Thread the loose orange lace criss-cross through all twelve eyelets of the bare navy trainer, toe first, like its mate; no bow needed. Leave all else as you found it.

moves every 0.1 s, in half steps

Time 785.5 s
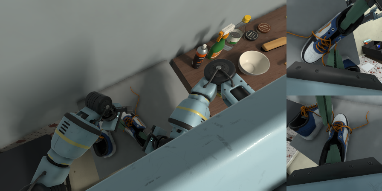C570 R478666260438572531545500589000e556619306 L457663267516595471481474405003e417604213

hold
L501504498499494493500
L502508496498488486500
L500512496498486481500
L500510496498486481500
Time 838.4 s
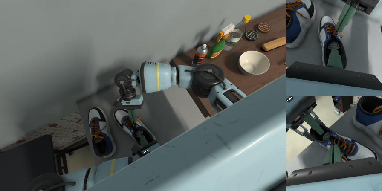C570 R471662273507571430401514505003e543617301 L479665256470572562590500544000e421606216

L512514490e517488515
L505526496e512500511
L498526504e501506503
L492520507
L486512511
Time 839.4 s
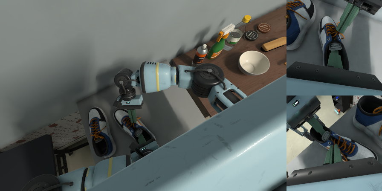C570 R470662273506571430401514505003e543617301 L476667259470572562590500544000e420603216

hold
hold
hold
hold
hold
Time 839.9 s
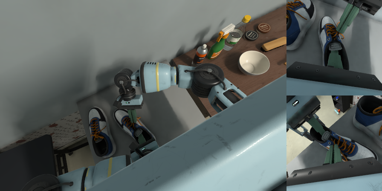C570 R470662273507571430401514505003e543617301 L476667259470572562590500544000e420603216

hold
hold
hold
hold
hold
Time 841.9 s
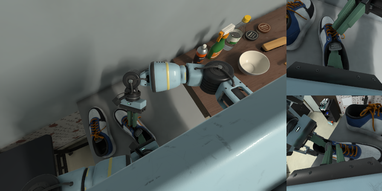C570 R469657267488562423411527536013e552619304 L476667259470572562590500544000e420603216

R501506476493516496500
R500510482
R500508491 L499500502
R499504497
hold
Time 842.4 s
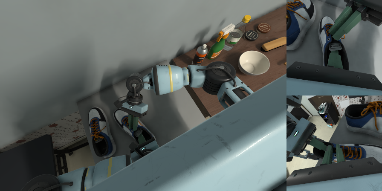C570 R469658264485561422413529539013e555621305 L476667259470572562590500544000e420603216

hold
hold
hold
hold
hold
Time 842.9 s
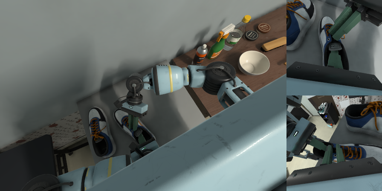C570 R469658264485561422413529539013e555621305 L476667259470572562590500544000e420603216

hold
R502502501
R504506502
R504508502
R504508502
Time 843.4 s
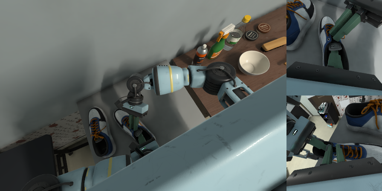C570 R470659264485561422413529539013e556622305 L476667259470572562590500544000e420603216

R503508499
R501510498
R501506498
hold
hold
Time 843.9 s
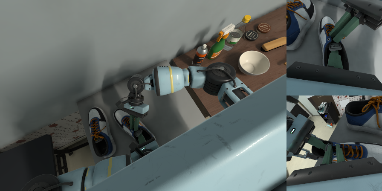C570 R470661264485561422413529539013e556622304 L476667259470572562590500544000e420603216

R500502500500500500496
R500504500
hold
R500504500
R498504499500500500492 L500498500
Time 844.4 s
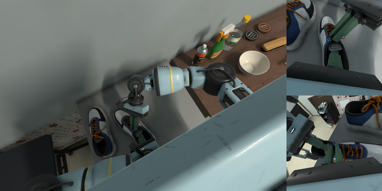C570 R470661264484560422413528539003e556623304 L476667259470572562590500544000e420603216

hold
hold
hold
hold
hold
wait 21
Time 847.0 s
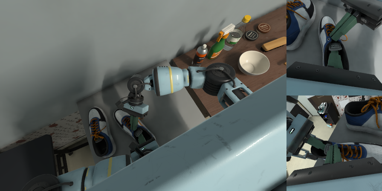C570 R470661264484560422413528539002e556623304 L476667259470572562590500544000e420603216

hold
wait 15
R501500498496502500500 L505506496
R499496497490504502500 L509512491
R495492497484512505500e515512501 L514506485
R492490498481520506500 L515496483
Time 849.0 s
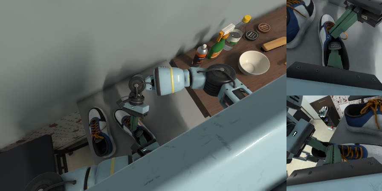C570 R469660264480555419414530541002e557624304 L478668257470572562590499544000e421605217

R493490496482526504500 L510494489
R493488496487528503500
R492486498496530500500
R493486501500530496500
R496492503500520496500
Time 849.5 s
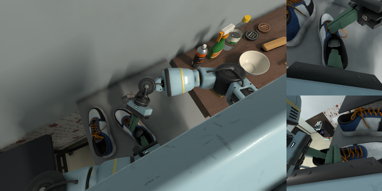C570 R467657263459548422427533559002e567626306 L479667256470572562590500544000e422605218

R499496502
hold
hold
L500478500e499478502
L502452501500502500516
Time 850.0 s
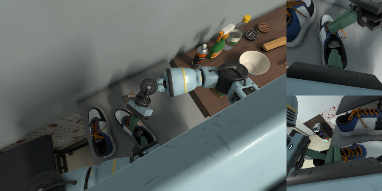C570 R467657264457548424429534562002e568626306 L479664256470572562590500544000e422604218

L500430509499504502500
R500500500501500503500 L496426516496508500500
R498496499503500515500 L495442518491520500500e472446472
R496492498506498528500 L495466513488530501500e467454463
R496490498507498535500 L494478508487536500500e463464454
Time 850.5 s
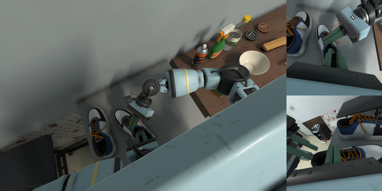C570 R467655263451544425424522562002e570628306 L478650260480576561596503528016e417591213

R496488498508498538500 L490482502485536499500e459470448
R498492495506498537500 L488486494485536499500e459474445
R500488496504496536500 L486486488487536500500e461476444
R505492494502490535500 L485490481485536499500e466482444
R508490493502486535500 L484492478485536499500e467482442
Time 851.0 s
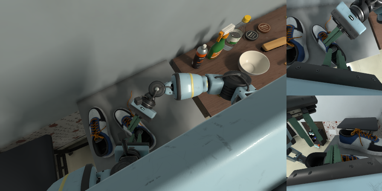C570 R467653262443529423419493558002e576636302 L474647257500585553600504495016e407584198

R511492492501482532500 L485494472485538499500e471484442
R514494491500482531500 L487496469487538500500e476488447
R514492489498478530500 L490498477487536500500
R515494488497476528500 L490500484485536499500
R516490490495474527500 L490498493492536498500
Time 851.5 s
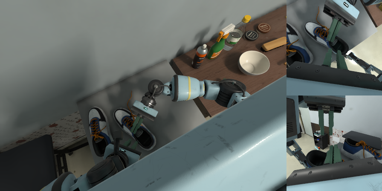C570 R471651260452512413415469542002e574644298 L471646251516591538592500462016e401581186

R516492490496474525500 L492500494500538496500
R517492489496474525500 L492500494505538494500
R517490489496474525500 L492498494505538494500
R519492485495474527500 L494500495505538494500e490512472
R521492486497474528500 L494498495505538494500
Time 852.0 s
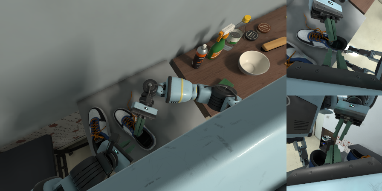C570 R476648257473500404417450523002e567648294 L469646249534588533573497432016e397585178

R523492482496476529500 L494498495507538495500
R524492479494478529500 L494498495508538493500
R526496475493480530500 L495500493506538492500
R526494475494480529500 L495500493505538494500
R519496485495488518500 L496500494505538494500
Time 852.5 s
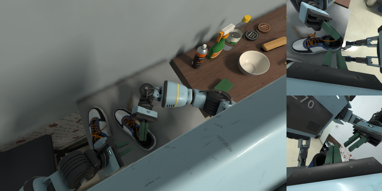C570 R483647251493490401430430512002e562651290 L468646247549584523545498411016e395591173

R507498495 L498500495505538494500
L500498496506538492500
L502498496509536491500
L503498499512532486500
L504498500514528478500e498530495
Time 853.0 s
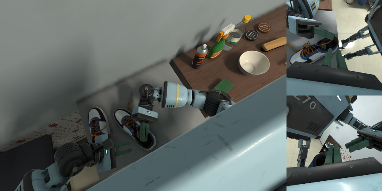C570 R483647251493490401430429512002e562652290 L468645246563577511515503401016e395598174

L504500502516526474500
L503498504516526474500
L504498505515526476500
L504500505514524478500
L503500504510514485500
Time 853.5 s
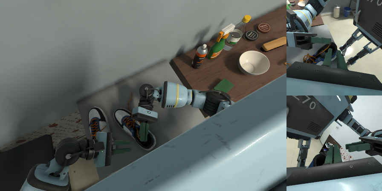C570 R483647251493490401430429512002e562652290 L470645247580560504494514401016e396608174

L501500503
hold
hold
L501502503505512489500
L504502506513522480500
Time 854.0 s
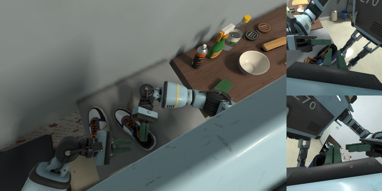C570 R483647251493490401430429512002e562652290 L470645248583555501489519402016e396610175

L503502511516526474500
L503500511516526474500
L505502512515524476500
L505504512515524476500
L504504513516526474500e524530541
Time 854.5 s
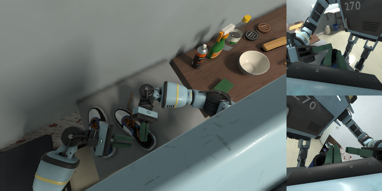C570 R483647251493490401430429512002e562652290 L471646250592538488474534410016e401621182

Re500492504 L504504513516526474500e528528546
L507506513515526476500e533528546
L507504513514524478500
L505504507510514485500
L503500504
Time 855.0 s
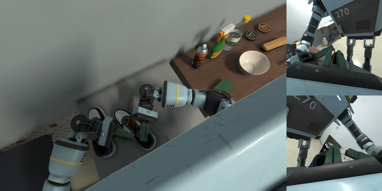C570 R483647251493490401430429512002e563651290 L472647253594521472465552422016e408628193

L500500500500500500500
hold
L501504503
L503522513502504501500
L504540522506506501500
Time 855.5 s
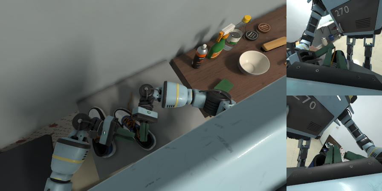C570 R483647251493490401430429512002e563651290 L473649254593521471464552423016e410628195

L508544524507504499500
L511538519506504501500
L517528511
L522522505502502501500
L515512501
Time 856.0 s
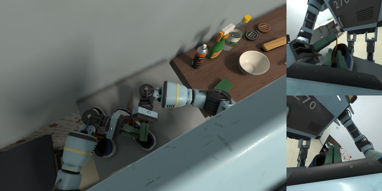C570 R483647251493490401430429512002e563651290 L476658259592523468461555426016e416632201

hold
hold
L498500499500500500490
hold
hold
hold
